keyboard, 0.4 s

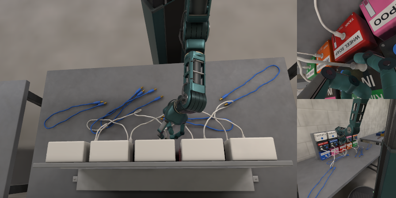R -24 876 149, -35 76 -54, 23 -49 -84, 35, tips 0 29 107, 21 12 152, -21 12 153. Base. Camera 1799, -11 94 32, 99 11 0

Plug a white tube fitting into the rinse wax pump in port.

> w1 x18 index -16 -9 -5 middle 16 -9 -5
